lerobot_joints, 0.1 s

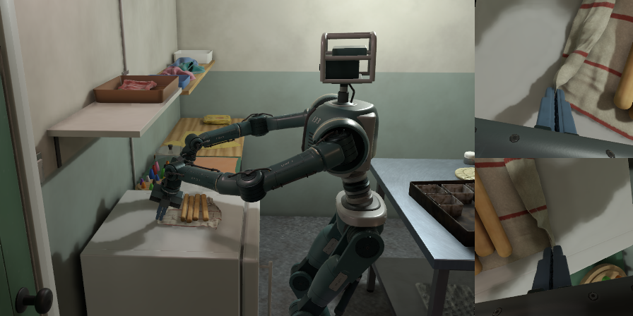R joints 78 12 -86 48 -105 58 123, 684 -79 40, 39 19 -90, 92 4 40, 2. L joints 69 25 -68 57 65 -66 -53, 672 182 34, 37 -16 -92, -93 -16 -34, 2. Torso joints 407. Base. Camera 203 1672 773, 12 -94 -32, -99 -12 0
{"right_j1.pos": 77.6, "right_j2.pos": 12.3, "right_j3.pos": -85.6, "right_j4.pos": 47.9, "right_j5.pos": -105.1, "right_j6.pos": 58.1, "right_j7.pos": 122.8, "right_grip.pos": 1, "left_j1.pos": 68.9, "left_j2.pos": 24.5, "left_j3.pos": -68.3, "left_j4.pos": 56.6, "left_j5.pos": 64.9, "left_j6.pos": -66.2, "left_j7.pos": -53.3, "left_grip.pos": 2, "t1.pos": 407.0, "forward.pos": 0.0, "left.pos": 0.0, "turn_left.pos": 0.0}

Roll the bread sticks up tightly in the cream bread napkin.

{"right_j1.pos": 77.6, "right_j2.pos": 12.3, "right_j3.pos": -85.6, "right_j4.pos": 47.9, "right_j5.pos": -105.1, "right_j6.pos": 58.1, "right_j7.pos": 122.8, "right_grip.pos": 4, "left_j1.pos": 68.6, "left_j2.pos": 25.0, "left_j3.pos": -68.4, "left_j4.pos": 57.4, "left_j5.pos": 64.5, "left_j6.pos": -65.6, "left_j7.pos": -52.8, "left_grip.pos": 4, "t1.pos": 407.0, "forward.pos": 0.0, "left.pos": 0.0, "turn_left.pos": 0.0}
